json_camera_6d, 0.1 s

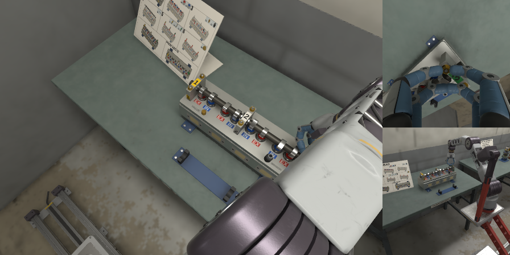R 324 61 609, -10 44 89, 17 89 -42, 10, tips 18 -13 131, 18 14 131, -18 5 129, -18 -5 129. Base. Camera 1639, -1 -42 -91
{"arm": {"position": [0.324, 0.061, 0.609], "rotation": [0.980, -0.114, 0.165, 0.174, 0.892, -0.416], "gripper": 0.010, "thumb": [0.018, -0.013, 0.131], "index": [0.018, 0.014, 0.131], "middle": [-0.018, 0.005, 0.129], "ring": [-0.018, -0.005, 0.129]}, "base": [0.000, 0.000, 0.000]}

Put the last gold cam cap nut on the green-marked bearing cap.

{"arm": {"position": [0.324, 0.054, 0.613], "rotation": [0.941, 0.335, -0.045, -0.325, 0.860, -0.393], "gripper": 0.000, "thumb": [0.018, 0.011, 0.112], "index": [0.018, -0.020, 0.101], "middle": [-0.018, -0.023, 0.102], "ring": [-0.018, 0.023, 0.102]}, "base": [0.000, 0.000, 0.000]}
